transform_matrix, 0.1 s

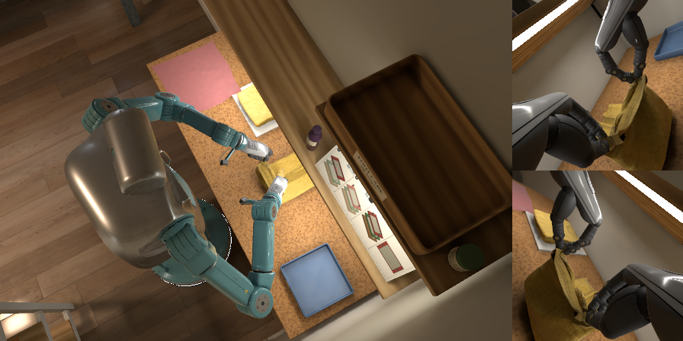R 410 -205 166, 13 6 -99, 90 40 14, 0, tips 16 43 122, 19 58 125, 4 58 125. L 432 -71 166, 11 -9 -99, -75 65 -14, 0, tips 15 -43 122, 19 -58 125, 4 -55 124. Base. Camera 108 -497 1698, 17 25 -95, 81 -59 -1
right matrix: -0.407 0.904 0.129 0.410 0.913 0.403 0.058 -0.205 0.000 0.141 -0.990 0.166; gripper: 0.000; thumb: 0.016 0.043 0.122; index: 0.019 0.058 0.125; middle: 0.004 0.058 0.125
left matrix: -0.651 -0.752 0.107 0.432 -0.759 0.645 -0.087 -0.071 -0.004 -0.138 -0.990 0.166; gripper: 0.000; thumb: 0.015 -0.043 0.122; index: 0.019 -0.058 0.125; middle: 0.004 -0.055 0.124
base: 0.000 0.000 0.000

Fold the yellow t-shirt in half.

right matrix: -0.406 0.904 0.131 0.411 0.914 0.402 0.057 -0.205 -0.001 0.142 -0.990 0.167; thumb: 0.018 0.064 0.112; index: 0.020 0.040 0.117; middle: 0.004 0.050 0.121
left matrix: -0.650 -0.752 0.106 0.433 -0.760 0.645 -0.087 -0.072 -0.003 -0.137 -0.991 0.166; thumb: 0.018 -0.065 0.112; index: 0.020 -0.038 0.117; middle: 0.004 -0.050 0.121
